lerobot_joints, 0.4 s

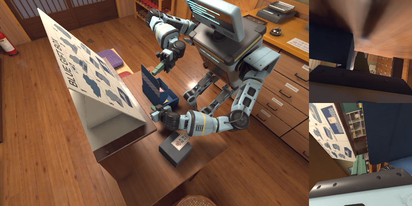R joints 148 20 -99 113 -158 69 8, 611 37 279, 93 34 -11, -11 -3 -99, 0. L joints 107 31 -68 70 123 -63 114, 643 69 46, 1 -87 -50, 100 1 0, 0. Torso joints 266. Base. Camera 910 533 784, -31 -53 -79, -86 52 -1
{"right_j1.pos": 148.3, "right_j2.pos": 20.1, "right_j3.pos": -99.3, "right_j4.pos": 113.3, "right_j5.pos": -157.6, "right_j6.pos": 69.3, "right_j7.pos": 8.2, "right_grip.pos": 0, "left_j1.pos": 106.6, "left_j2.pos": 31.4, "left_j3.pos": -68.4, "left_j4.pos": 70.2, "left_j5.pos": 123.4, "left_j6.pos": -62.8, "left_j7.pos": 114.2, "left_grip.pos": 0, "t1.pos": 265.8, "forward.pos": 0.0, "left.pos": 0.0, "turn_left.pos": 0.0}

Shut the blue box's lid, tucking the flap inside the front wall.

{"right_j1.pos": 147.2, "right_j2.pos": 17.0, "right_j3.pos": -99.5, "right_j4.pos": 109.3, "right_j5.pos": -158.7, "right_j6.pos": 68.8, "right_j7.pos": 7.9, "right_grip.pos": 0, "left_j1.pos": 106.6, "left_j2.pos": 31.6, "left_j3.pos": -68.4, "left_j4.pos": 70.3, "left_j5.pos": 123.4, "left_j6.pos": -62.8, "left_j7.pos": 114.2, "left_grip.pos": 0, "t1.pos": 265.8, "forward.pos": 0.1, "left.pos": 0.0, "turn_left.pos": 0.0}
